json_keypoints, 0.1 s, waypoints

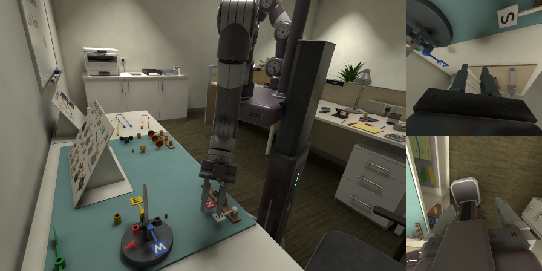R 304 -171 293, 0 0 -100, 0 -100 0, 94. L -122 551 140, -26 52 -82, -79 -60 -12, 32. Base. Camera -360 903 528, 58 -72 -39, -76 -65 6
{"right": {"points": [304.0, -170.5, 412.9, 304.0, -113.8, 292.8, 304.0, -227.8, 293.0]}, "left": {"points": [-90.8, 489.3, 237.6, -142.5, 535.8, 136.4, -101.5, 566.6, 142.8]}, "base": [0.0, 0.0, 0.000]}

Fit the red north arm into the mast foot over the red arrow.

{"right": {"points": [304.1, -170.4, 412.9, 304.0, -113.5, 292.9, 304.0, -227.5, 293.0]}, "left": {"points": [-91.0, 479.2, 239.4, -135.8, 514.1, 130.6, -104.2, 553.4, 142.5]}, "base": [0.0, -0.4, 0.000]}
